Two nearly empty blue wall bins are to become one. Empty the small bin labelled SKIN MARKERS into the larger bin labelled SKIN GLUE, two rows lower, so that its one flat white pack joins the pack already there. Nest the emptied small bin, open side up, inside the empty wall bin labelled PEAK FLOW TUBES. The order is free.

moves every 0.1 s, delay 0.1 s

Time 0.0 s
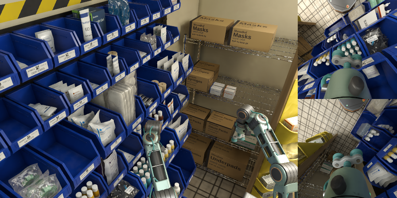C533 R628731492500600500403500478040e653715421 L508732466500600500402500478040e518714389

hold
R500498500 L500498500
R500493500e500493500 L500493500e500494500
R500487500e500486499 L500487500e500486499
R500481499e500480500 L500481499e500480499
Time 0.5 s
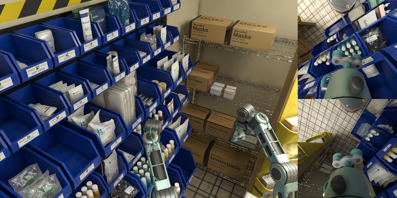C533 R628728493500600500403500478040e653713421 L508729466500600500402500478040e518712389

R500475499e500480501 L500476499e500480501
R500472500e499480503 L500472500e499480503
R500476500e500479501 L500476500e500479502
R500479500e500479500 L500479500e500479500
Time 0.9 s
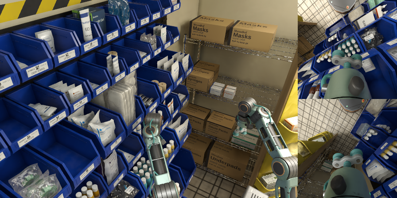C533 R628717492500600500403500478040e653704422 L508717466500600500402500478040e517703390

R500479500e500479500 L500479500e500479500
R500479500e500479500 L500478500e500479500
R500479500e500478500 L500479500e500478500
R500479500e500478499 L500479500e500478499
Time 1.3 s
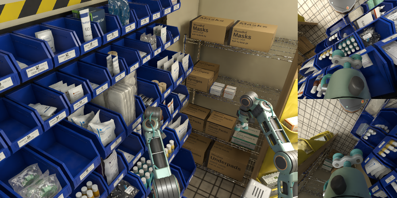C533 R628709492500600500403500478040e653695422 L508709466500600500402500478040e517694390

R500478500e500478500 L500478500e500478499
R500478500e500478500 L500478499e500478500
R500479500e500478500 L500479499e500478499
R500479500e500478500 L500479500e500478500
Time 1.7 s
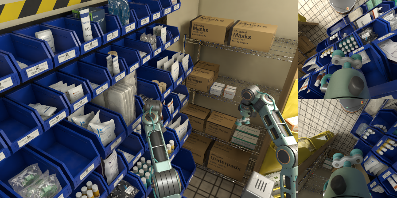C533 R628698492500600500403500478040e652686422 L508699466500600500402500478040e517685389

R500479500e501478499 L500479500e500478500
R501482500e501477498 L500482500e501477498
R501488499e501480497 L500488500e501480497
hold
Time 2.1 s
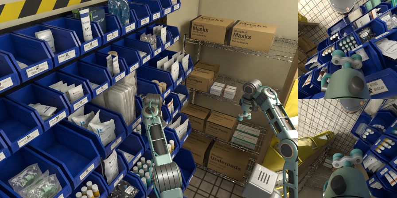C533 R628692492500600500403500478040e653676421 L508693466500600500402500478040e518676389

hold
hold
hold
hold
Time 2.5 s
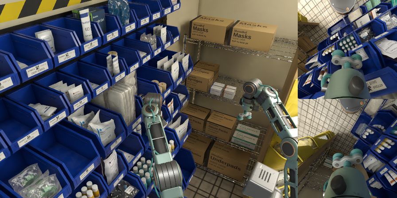C533 R628692493500600500403500478040e653676421 L508693466500600500402500478040e518675389

L502493499504499496500
L505486500508498491500
L507478500512496486500
L507473499515495483500
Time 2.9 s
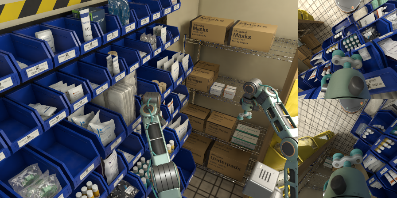C533 R628692492500600500403500478040e653676421 L510688466511599510404514476040e513675385

R499499500 L509467499518495480500
L510464499519496477500
L512463500519496475500
R500500500 L512465501519496475500
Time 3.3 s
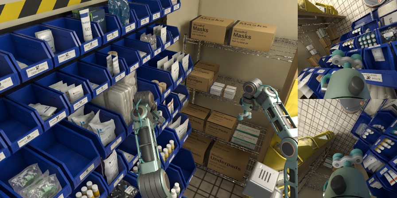C533 R628692492500600500403500478040e653676421 L514673466540584537416549478040e502674376

L512466503519496475500
L511468504519497474500
L510469503520498474500
L508471503521498475500
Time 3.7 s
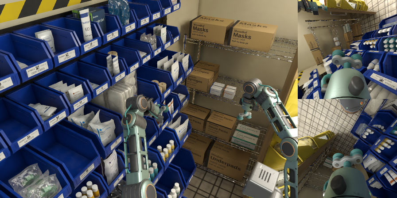C533 R628692492500600500403500478040e653676421 L518659467563552558441580492040e489678367

L505474503523498477500
L502478503524498478500
L499481502525497479500
L497484502525495480500
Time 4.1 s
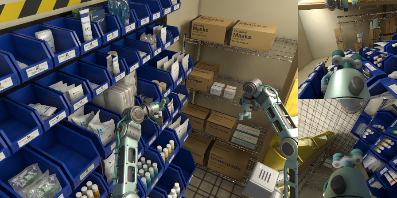C533 R628692492500600500403500478040e653676421 L519649468570508571469593520040e477685361

L495486501525493481500
L493487500525491482500
L491488499524488483500e480521500
L490488499522485484500e482521504
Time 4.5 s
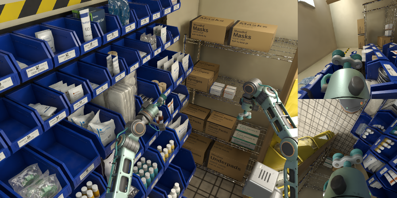C533 R628692492500600500403500478040e653676421 L516644468557465575487586550040e469693358

L488488498520483485500e486517507
L487487497518480486500e492511508
L487486495515478486500
L486485494512476486500
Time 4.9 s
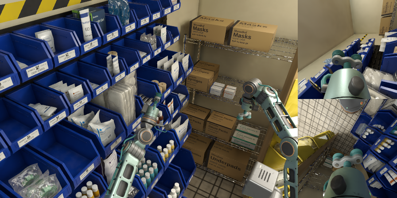C533 R628692493500600500403500478040e653676421 L510638467521435573485572568040e465697361

L484484493510473486500e506494508
L482483493508471487500e509492510
L479484494505470488500e514487509
L478483493503470489500e517485508
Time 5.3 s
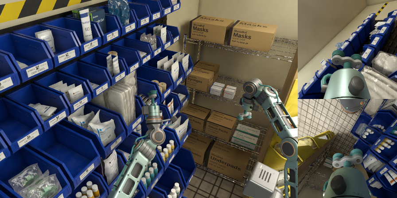C533 R628692492500600500403500478040e653676421 L503632464484428567471568567040e469693364

L478483492500471491500e515488512
L477483491498473492500
L475485490496475491500
L473486488493476490500
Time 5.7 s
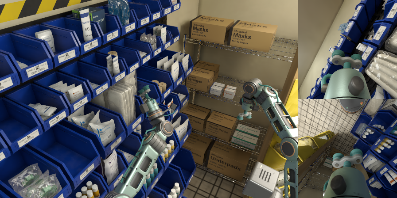C533 R628692492500600500403500478040e653676421 L493625460451433555457574551040e474690370

L470487487490479489500
L466487484488482487500
L462485478487486484500
L459484473487490481500
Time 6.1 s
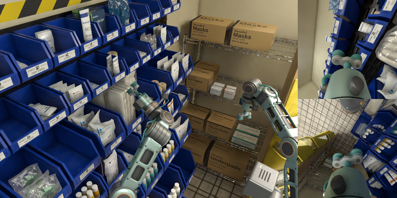C533 R628692493500600500403500478040e653676421 L479620453427452549461588527040e479691380

L463488473489494481500
L470494478490498483500
L479498485492500487500
L487502491494501490500
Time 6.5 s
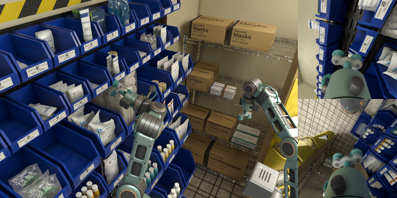C533 R628692492500600500403500478040e653676421 L466617444417480551483598510040e486686382

L493502496497501494500
L497501498498501497500
L499501499499500498500
hold
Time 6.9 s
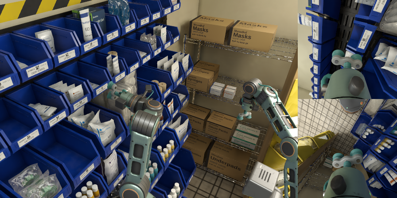C533 R628692492500600500403500478040e653676421 L464618443416485553488599508040e489684382

hold
hold
L497503510500500500460
L494507520499500499500
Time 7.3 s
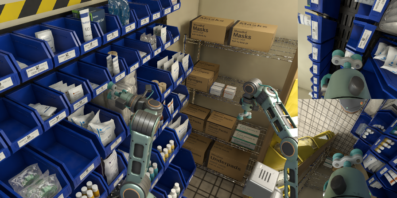C533 R628692492500600500403500478040e653676421 L464619445416486552488599508040e489684382

L490511530498500498500
L487512535498501497500
L484509532
L482504524499500499500
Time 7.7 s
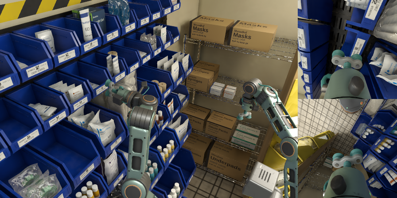C533 R628692493500600500403500478040e653676421 L458623459416490553492600505000e489686386

L484501514
L488499508
L492499505
L494500504
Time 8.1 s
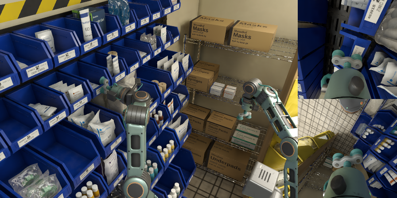C533 R628692492500600500403500478040e653676421 L453623462415491553493600504000e490686387

L497500502
hold
hold
hold
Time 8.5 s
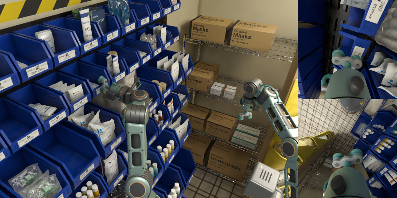C533 R628692492500600500403500478040e653676421 L453623462415494553495600503000e492685387

L500499500504500507500
L502499499507500511500
L502499499508500512500
L502498499507500511500
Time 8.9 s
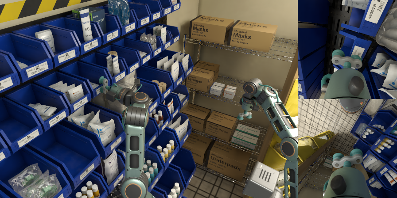C533 R628692492500600500403500478040e653676421 L453623462417482552485598509000e486688386

L502495500505500508500
L502492500503500506500
L501489499
L500489498
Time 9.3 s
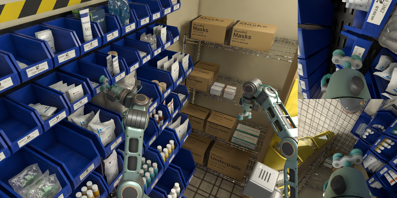C533 R628692493500600500403500478040e653676421 L453621462417479552482598511000e485688385

L500490498
L501491499
L500494499
L501496499
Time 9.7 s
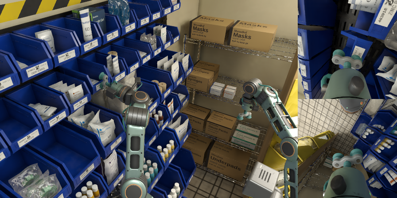C533 R628692492500600500403500478040e653676421 L454618462417479552482598511000e488686385

L502498498503500505500
L502498497504500505500
L501499498504500505500
L500498498503499505500
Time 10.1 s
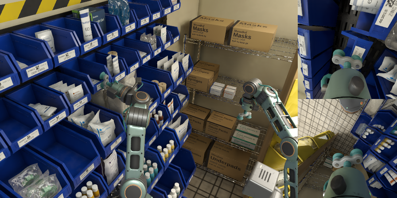C533 R628692492500600500403500478040e653676421 L454618461418477552480597512000e487687384

hold
L500498499503500504500
L500499500
hold
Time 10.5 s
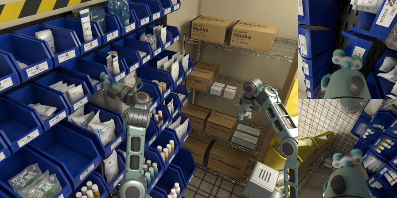C533 R628692492500600500403500478040e653676421 L455617461418476552480597513000e486687384

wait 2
L500498499
L500497499
L500497499503500505500
hold
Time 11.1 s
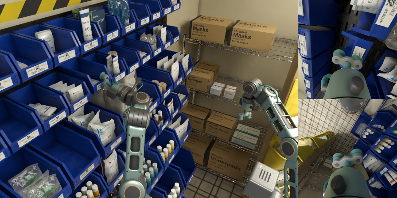C533 R628692492500600500403500478040e653676421 L455617461418476552479597513000e486687384

L499499499
hold
L502499498
L507500497502500503500
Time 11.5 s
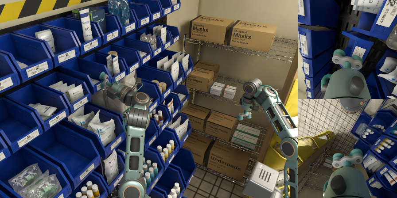C533 R628692492500600500403500478040e653676421 L455617461418475552479597513000e486687384

L511500494
L516500491
L520500487502500504500
L525500483
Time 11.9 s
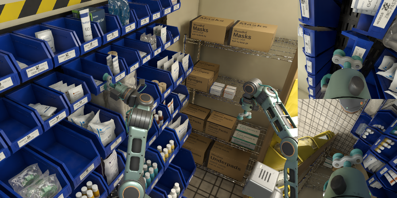C533 R628692492500600500403500478040e653676421 L460618458418475552479597513000e485687383

L531497479504499504500
L536493477506497504500
L541489479507495504500
L546486482507495503500
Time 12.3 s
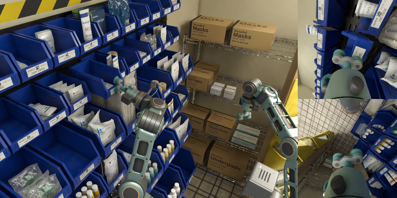C533 R628692492500600500403500478040e653676421 L475616449417472548477596516000e490685386

L550484484507494501500e540488516
L552483484506493501500e545488515
L553483484504493501500e546489510
L552485485502494501500e546490504
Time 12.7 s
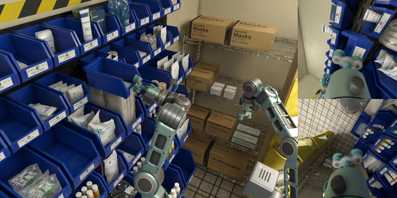C533 R628692493500600500402500478040e653676421 L497609443412473539478596518000e509679391

L553488487499497501500e546489499
L554491491496501502500e546490497
L551494495494503502500e543491494
L544496498493504503500e535495493
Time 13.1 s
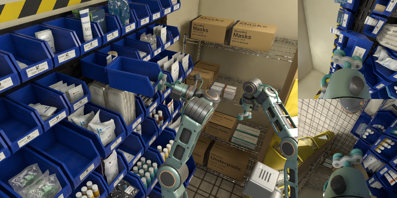C533 R628692492500600500403500478040e653676421 L517606439411477540481597512000e530673388

L534497499495504504500e525498495
L523499500497503504500e515500498
L512499500499502503500e507501501
Le500502503
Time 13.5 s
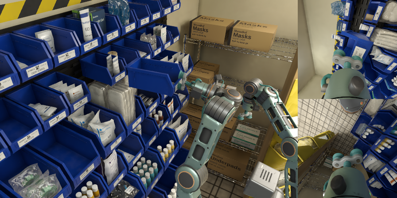C533 R629692492499600500403499478040e653676421 L532605439413482547481598504000e540672385

Le496502504
Le496502505
Le496502505
Le497502505
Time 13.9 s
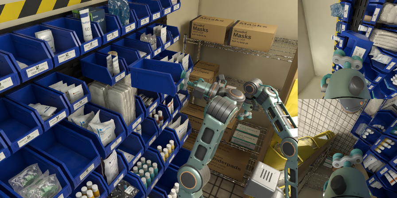C533 R628692492500600500403500478040e652676421 L531605439413482547482598504000e540672385

L501499500e497502505
R501501500 L502500500e500501500
R501503500 L501502500e499503500
R500506500e500507500 L499505500e497507502
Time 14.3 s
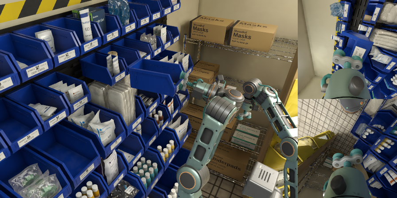C533 R628692492500600500403500478040e653676421 L531606439413482547481598504000e541672384

R498509500e500510500 L497509500e495512504
R497513500e500514500 L496512500e495515504
R496516500e500517500 L496515500e495519504
R497519499e501520500 L497519500e495522505
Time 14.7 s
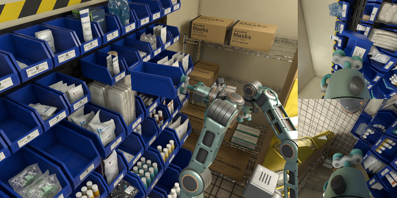C533 R629697493499600500403500478040e652682421 L531611439413482547481598503000e541677384

R499522499e501521499 L499522500e495524506
R501525500e501521498 L501524500e494525508
R501527500e500520498 L501524500e494525508
R500525500e500520499 L500523500e494524507
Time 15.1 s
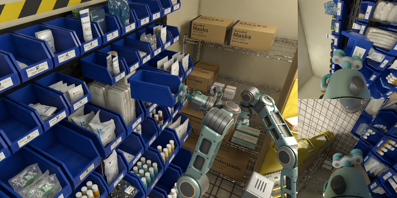C533 R628709492500600500403500478040e653691420 L531622439414482547481598504000e541687385

R499521500e500521500 L498520500e495523505
R498519499e500521501 L498519499e495523504
R499520499e500521500 L499519499e495523504
R500521500e500521500 L500519500e495523505
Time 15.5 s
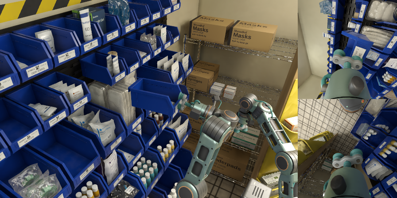C533 R628716492500600500403500478040e653699420 L531630439413482547481598504000e541696385

R500520500e500521500 L500518501e495522504
R499521500e500521500 L500519500e495523504
R499520500e500522500 L499519500e496523504
R499521500e500521500 L499520500e495523505
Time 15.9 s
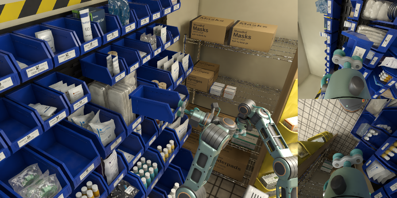C533 R628726492500600500403500478040e653708420 L531639439414482547481598503000e541705385

R500521500e500521500 L499520500e495523505
R500521500e500521500 L500519500e495523504
R500520499e500521500 L500518500e496523503
R499521499e500521500 L500520499e495523505
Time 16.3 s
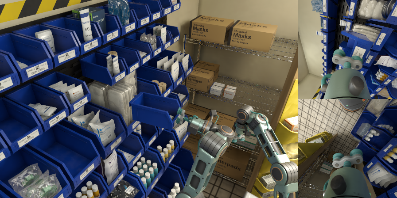C533 R628734493500600500403500478040e653717420 L531648439413482547481598503000e541713385

R499521499e500521500 L499520499e495523506
R499521500e500521500 L499519500e495523505
R500520500e500522501 L499519501e495523504
R500520500e500522501 L500519500e496523504
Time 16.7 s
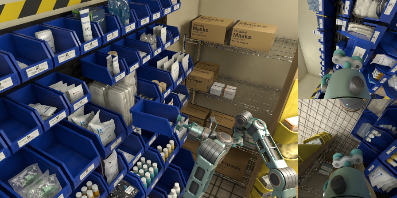C533 R628744492500600500403500478040e653726420 L531658439413482547481598504000e541723385

R500522500e500521500 L500520500e495523505
R499521500e500521500 L500520500e495523505
R499520500e499521500 L499519500e495523504
R499521500e500521500 L499520500e495523504
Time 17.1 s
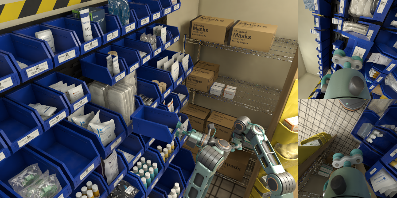C533 R628752492500600500403500478040e653735420 L531666439414482547481598504000e541731385

R500520499e500521500 L500519500e495523504
R500521499e500521500 L500520500e495523505
R500520500e500521500 L500519500e495523504
R499520500e500521501 L499519500e495523504
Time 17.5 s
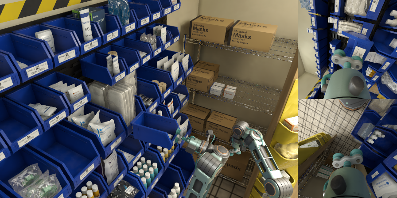C533 R628762492500600500403500478040e653744420 L531676439414482547481598504000e541740385

R499521500e500521501 L499519500e495523504
R499521500e500521500 L500519500e495523504
R500521500e500521500 L500520500e495523505
R500520500e500521500 L500519500e495523504
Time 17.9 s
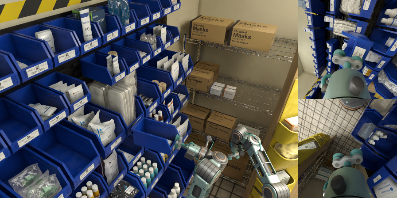C533 R628770492500600500403500478040e653753420 L531684439413482547481598504000e541749385

R500521500e500521500 L499520500e495523505
R499520499e500521500 L499519500e495523504
R499521499e500521500 L500520500e495523505
R500521500e500521500 L500519500e495523505
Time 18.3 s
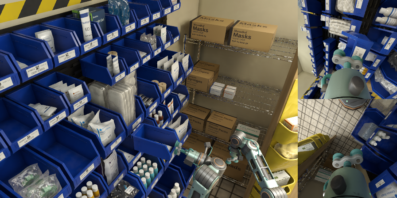C533 R628779492500600500403500478040e653762420 L531693439413482547481598504000e541758385

R500521500e500521500 L500519500e495523504
R499518500e499522501 L500517500e496522502
R499515500e499523503 L500514500e497521500
R500512500e500519503 L499510500e497517500
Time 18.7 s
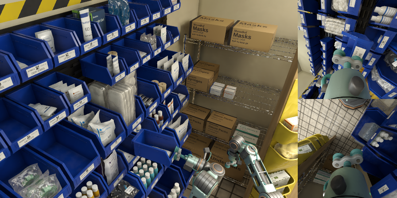C533 R628788492500600500402500478040e653771421 L531702439413482547482598504000e541767384

R500509499e500512501 L500507500e495512503
R500505499e500505500 L500504500e494507505
Le494504506
Le495502505
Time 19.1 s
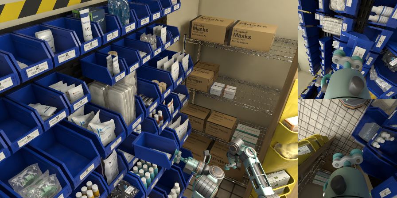C533 R628790492500600500403500478040e653775421 L531704439413482547481598504000e541770384

Le495502505
Le495502505
Le495502505
R499500500 Le495502505
Le495502505
R500500500 L497500502
